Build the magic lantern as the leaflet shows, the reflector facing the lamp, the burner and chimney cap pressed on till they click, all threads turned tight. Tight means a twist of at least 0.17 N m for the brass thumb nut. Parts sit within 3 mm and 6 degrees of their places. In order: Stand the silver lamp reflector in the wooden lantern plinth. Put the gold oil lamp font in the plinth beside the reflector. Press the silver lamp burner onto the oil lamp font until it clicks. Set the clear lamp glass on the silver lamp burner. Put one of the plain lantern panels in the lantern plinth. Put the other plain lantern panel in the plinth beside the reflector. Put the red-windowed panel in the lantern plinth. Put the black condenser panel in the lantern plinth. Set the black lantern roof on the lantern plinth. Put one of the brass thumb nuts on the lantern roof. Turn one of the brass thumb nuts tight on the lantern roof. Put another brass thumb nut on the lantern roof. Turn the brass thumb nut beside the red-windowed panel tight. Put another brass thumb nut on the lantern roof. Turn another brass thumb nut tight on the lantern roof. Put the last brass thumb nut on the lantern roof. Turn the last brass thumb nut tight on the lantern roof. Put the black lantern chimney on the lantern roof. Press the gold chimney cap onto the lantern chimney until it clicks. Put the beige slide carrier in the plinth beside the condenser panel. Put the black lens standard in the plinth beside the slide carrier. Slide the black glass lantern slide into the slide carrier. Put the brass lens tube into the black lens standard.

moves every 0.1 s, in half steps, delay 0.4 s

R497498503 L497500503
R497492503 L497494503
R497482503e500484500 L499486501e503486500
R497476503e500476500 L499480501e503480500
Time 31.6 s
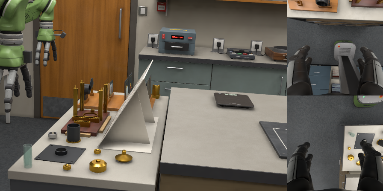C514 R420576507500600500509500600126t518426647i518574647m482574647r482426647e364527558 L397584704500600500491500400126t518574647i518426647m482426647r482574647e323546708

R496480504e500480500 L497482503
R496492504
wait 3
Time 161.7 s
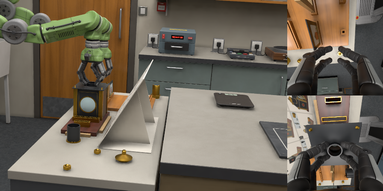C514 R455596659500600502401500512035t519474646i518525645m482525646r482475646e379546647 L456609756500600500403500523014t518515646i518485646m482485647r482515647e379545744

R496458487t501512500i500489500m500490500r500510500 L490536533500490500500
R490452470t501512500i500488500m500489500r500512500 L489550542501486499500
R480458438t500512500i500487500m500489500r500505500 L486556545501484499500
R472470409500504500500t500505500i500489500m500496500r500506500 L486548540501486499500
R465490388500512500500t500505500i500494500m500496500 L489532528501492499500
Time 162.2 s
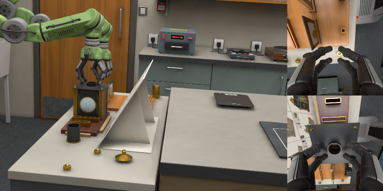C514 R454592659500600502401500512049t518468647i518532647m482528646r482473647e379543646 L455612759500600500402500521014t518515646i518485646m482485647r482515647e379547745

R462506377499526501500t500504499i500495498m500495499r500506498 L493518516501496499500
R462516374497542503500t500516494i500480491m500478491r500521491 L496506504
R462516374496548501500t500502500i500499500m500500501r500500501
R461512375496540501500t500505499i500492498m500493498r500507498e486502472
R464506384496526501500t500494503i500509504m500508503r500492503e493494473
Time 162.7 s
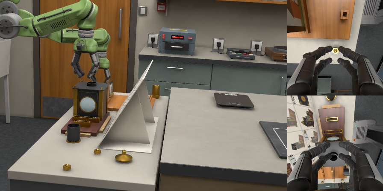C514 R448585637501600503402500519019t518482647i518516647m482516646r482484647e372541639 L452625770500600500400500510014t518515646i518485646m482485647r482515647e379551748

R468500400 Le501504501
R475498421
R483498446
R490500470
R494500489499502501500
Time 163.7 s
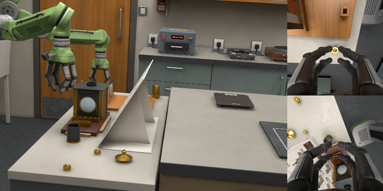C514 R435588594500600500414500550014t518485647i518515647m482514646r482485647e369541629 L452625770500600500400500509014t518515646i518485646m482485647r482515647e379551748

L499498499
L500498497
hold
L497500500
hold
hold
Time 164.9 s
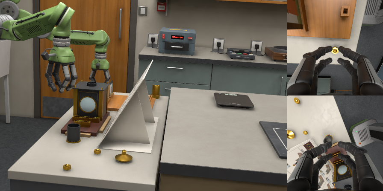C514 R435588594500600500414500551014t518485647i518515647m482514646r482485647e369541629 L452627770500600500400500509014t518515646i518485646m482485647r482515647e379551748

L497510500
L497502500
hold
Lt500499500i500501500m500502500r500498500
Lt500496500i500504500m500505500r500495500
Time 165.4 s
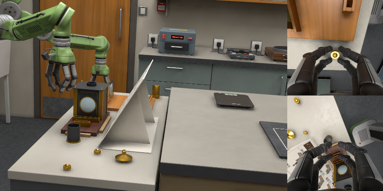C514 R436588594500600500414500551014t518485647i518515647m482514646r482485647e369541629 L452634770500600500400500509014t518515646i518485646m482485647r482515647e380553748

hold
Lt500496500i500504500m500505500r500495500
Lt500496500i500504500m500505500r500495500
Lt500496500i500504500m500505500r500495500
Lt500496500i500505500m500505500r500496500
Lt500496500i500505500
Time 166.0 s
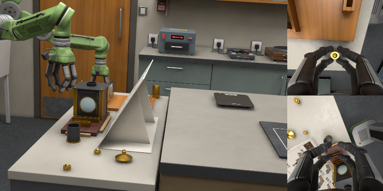C514 R435588594500600500414500551014t518485647i518515647m482514646r482485647e369541629 L452634770500600500400500509006t518511646i518489646m482490647r482510647e380553748

Lt500494497i500510496m500511495r500488495
Lt500482490i500526484m500528483r500471483
Lt500477486i500532478m500534477r500466477
Li500532479m500534477r500466477
Lt500478487i500532479m500534477r500466477
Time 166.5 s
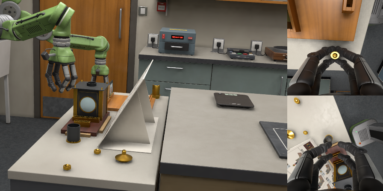C514 R435588594500600500414500551014t518485647i518515647m482514646r482485647e369541629 L452634770500600500400500509000t518506647i518494647m482494647r482506647e380553748

Lt500477486i500533478m500535476r500465476
L497490500i500534477m500536475r500465475
L499478499t500476485i500534476m500536474r500464474
L499468493500498500500i500535475m500537473r500463473
L497458483500496500500t500475484i500536474r500463472
L496450459500490500500m500538472r500462472
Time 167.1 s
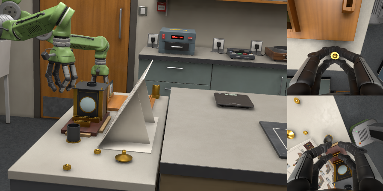C514 R435588594500600500414500551014t518485647i518515647m482514646r482485647e369541629 L452634770500600500400500509000t519505645i518495646m482495646r482504646e380553748

L495442435500486500500t500472481i500539469m500541467r500459467
L495438415499478501500i500540469m500542467
L496436402499470501500
L493438397499462501500
L493442394499454501500
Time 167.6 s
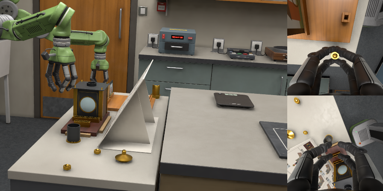C514 R436588594500600500414500551014t518485647i518515647m482514646r482485647e369541629 L452623763500600501400500504000t519504645i518495646m482495646r482504646e376549745

L493444391499444501500
L493448388497440500500
L492452387497438500500
L488458385499440501500
L486462384499444501500
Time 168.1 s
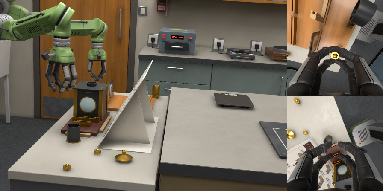C514 R435588594500600500414500551014t518485647i518515647m482514646r482485647e369541629 L451606736500600501405501469000t519504645i518495646m482495646r482504646e373540738

L485466383497450500500
L481472384497460500500
L478478387499470501500
L476484402499478501500
L478488421497484500500
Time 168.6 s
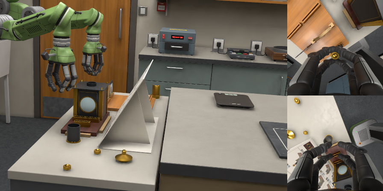C514 R435588594500600500414500551014t518485647i518515647m482514646r482485647e369541629 L448594704500600501435501424000t519504645i518495646m482495646r482504646e377535731

L480494446497492500500
R497498503 L487500470497496500500
L493502487
hold
hold
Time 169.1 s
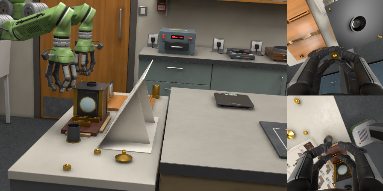C514 R436588593500600500414500551014t518485647i518515647m482514646r482485647e369541629 L443590677500600501455501411000t519504645i518495646m482495646r482504646e380531722

hold
hold
hold
hold
L499500504
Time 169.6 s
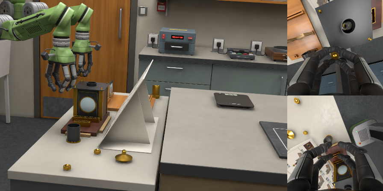C514 R435588594500600500414500551014t518485647i518515647m482514646r482485647e369541629 L442590674500600500456500410000t519504645i518495646m482495646r482504646e380531721

hold
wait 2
L499502501500478500500e501508499
L497508500500458500500
L497512500500460500500
L499510501500470500500
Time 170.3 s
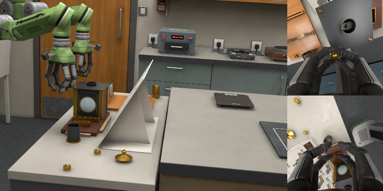C514 R435588594500600500414500551014t518485647i518515647m482514646r482485647e369541629 L442590675500600500456500410000t519504645i518495646m482495646r482504646e380531721

L497506503500484500500
hold
hold
hold
L500500500
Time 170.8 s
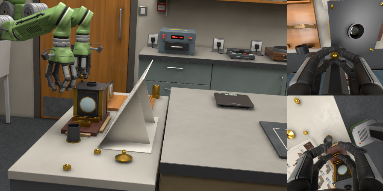C514 R435588594500600500414500551014t518485647i518515647m482514646r482485647e369541629 L442593674500600500484500401000t519504645i518495646m482495646r482504646e380532721

hold
Re501498499 L499502501e501512499
Re501496499 L499502501e501518499
L497506503
L497506503
L497506503
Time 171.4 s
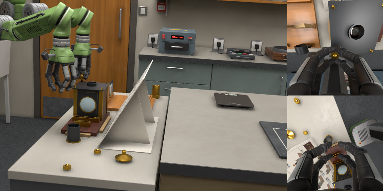C514 R435588594500600500414500551014t518485647i518515647m482514646r482485647e369541629 L442593674500600500484500401000t519504645i518495646m482495646r482504646e380533721

L499504501
Lt500474483i500538472m500539470r500461470
Lt500480488i500531480m500532479r500468478
Lt500486492i500522487m500524486r500476486
Lt500487494i500520489m500522488r500478488
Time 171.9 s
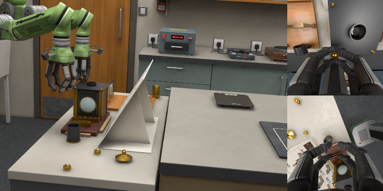C514 R435588594500600500414500551014t518485647i518515647m482514646r482485647e369541629 L442595674500600500484500401000t519504645i518495646m482495646r482504646e380535721

Lm500522488r500478488
Lt500494496i500512493m500513492r500487492
Lt500507499i500495499m500496498r500504498
Lt500516501i500484501m500484500r500516500
Lt500516502i500483502m500483501r500517501
Lt500510501i500487501
Lt500504500i500494500
Lm500498500
hold
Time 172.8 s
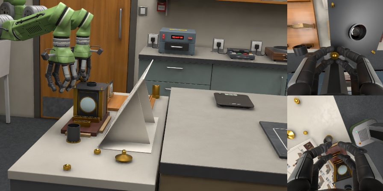C514 R435588594500600500414500551014t518485647i518515647m482514646r482485647e369541629 L442595674500600500484500401020t519519647i518483646m482483646r482517646e380535721

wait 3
L497496503
hold
L497496503
L494494503
L489494503
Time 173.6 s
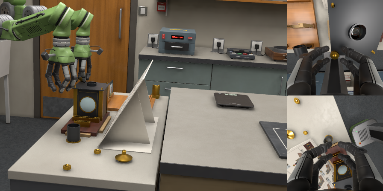C514 R435588594500600500414500551014t518485647i518515647m482514646r482485647e369541629 L442595674500600500484500401030t519523647i518477647m482477647r482523647e380535721

L484498504500502500500
L480500506
L482498504
L487500504
L493500504
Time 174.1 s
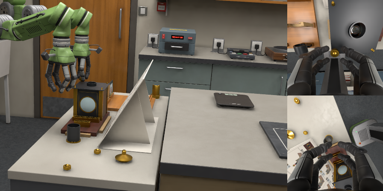C514 R435588594500600500414500551014t518485647i518515647m482514646r482485647e369541629 L440594675500600500484500401030t519523647i518477647m482477647r482523647e379534722

hold
hold
L499500501t500497500i500503500m500503500r500497500
Lt500491500i500508500m500508500r500491500
Lt500498499i500502499m500502499r500497499
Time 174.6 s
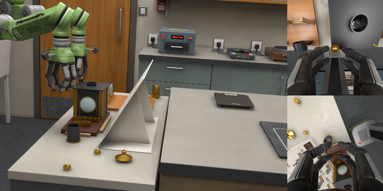C514 R435588594500600500414500551014t518485647i518515647m482514646r482485647e369541629 L437594675500600500483500401030t519523647i518477647m482477647r482523647e377534723

Lt500496499i500507498m500507498r500492498
Lt500493497i500512496m500510496r500490496
Lt500492497i500513496m500511496r500489496
Lt500491497i500514496m500509497r500491497
hold
Lr500498499
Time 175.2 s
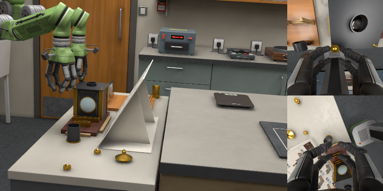C514 R435588594500600500414500551014t518485647i518515647m482514646r482485647e369541629 L437595675500600500483500401021t519518646i518481646m482484645r482515646e377534723

Li500514495
hold
L497498503499504499500t500490496i500516493m500504498r500496498
L499498504499522499500t500486495i500521491m500509496r500491496
L500498508500544500500i500521491
L504498513500574500500t500485494i500522491m500510496r500490496
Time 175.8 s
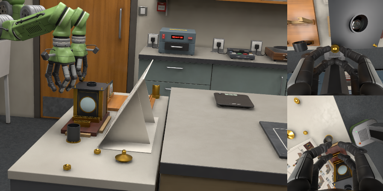C514 R435588594500600500414500551014t518485647i518515647m482514646r482485647e369541629 L438595675500600500483500401019t519517646i518482646m482493642r482506643e377534723

L507498516500600500500
L508498514500610500500
L513500513500612500500
L516498507500612500500
L516498504499612499500
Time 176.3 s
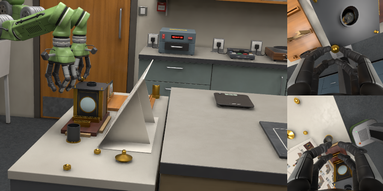C514 R435588594500600500414500551014t518485647i518515647m482514646r482485647e369541629 L439595677500600500434500424018t519516646i518483646m482494642r482505643e377537723

L516498501499612499500
L514498497500612500500
L513500493500612500500
L513498490499612499500
L510498487499612499500
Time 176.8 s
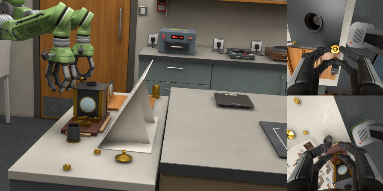C514 R435588594500600500414500551014t518485647i518515647m482514646r482485647e369541629 L443595679500600500402500521018t519517646i518483646m482494642r482505643e380541723

L506498486501612499500
L501498484501612499500
L500500483500612500500
L494500483499612501500
L490498484500612500500
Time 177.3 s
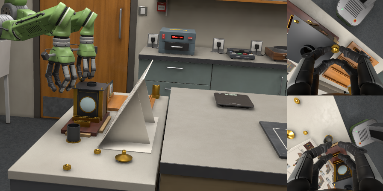C514 R435588594500600500414500551014t518485647i518515647m482514646r482485647e369541629 L446595676500600500472500596018t519517646i518483646m482494642r482505643e384544719

L487498487500612500500
L486500489500612500500
L482500493500612500500
L480498497499610501500
L480500500499610501500
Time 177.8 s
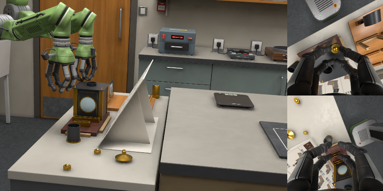C514 R435588594500600500414500551014t518485647i518515647m482514646r482485647e369541629 L445595671500600500571500571018t519517646i518483646m482494642r482505643e385548717

L480500503500612500500
L482498507500612500500
L482498510500608500500
Re501502499 L487500510500590500500e491502508
L491500508500568500500
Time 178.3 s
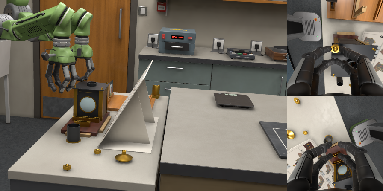C514 R435588594500600500414500551014t518485647i518515647m482514646r482485647e369541629 L441595670500600500596500472017t519517646i518483646m482494642r482505643e383553717

L493498507500536500500
L497498503500512500500
hold
hold
Lt499489496i501516494m500507497r500493497
